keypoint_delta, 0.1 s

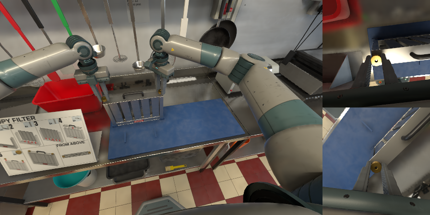R -3 467 525, 0 100 0, -72 0 70, 27. L -293 468 469, 0 100 1, 97 -1 22, 25. Base. Head -12 49. Camera 710, 0 75 66, 100 0 0

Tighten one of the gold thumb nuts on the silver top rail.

R501501500471500513532500488 L498500500475500480527500517 B500500500 E501500
